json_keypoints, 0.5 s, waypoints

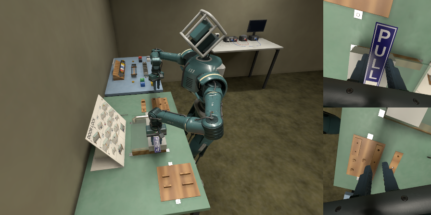R 324 -132 227, 1 0 -100, 86 51 1, 22. L 377 325 124, 0 0 -100, 100 1 0, 35. Base. Camera 430 1019 887, -10 -80 -59, -99 13 -1
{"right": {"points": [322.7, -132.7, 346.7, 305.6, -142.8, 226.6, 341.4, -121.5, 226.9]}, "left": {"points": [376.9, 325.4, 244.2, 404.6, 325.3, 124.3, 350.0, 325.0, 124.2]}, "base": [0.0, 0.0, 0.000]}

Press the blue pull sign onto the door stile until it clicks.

{"right": {"points": [323.0, -133.0, 346.7, 305.9, -143.0, 226.5, 341.7, -121.7, 226.9]}, "left": {"points": [394.0, 231.1, 247.5, 404.4, 230.5, 127.5, 384.4, 230.4, 127.5]}}
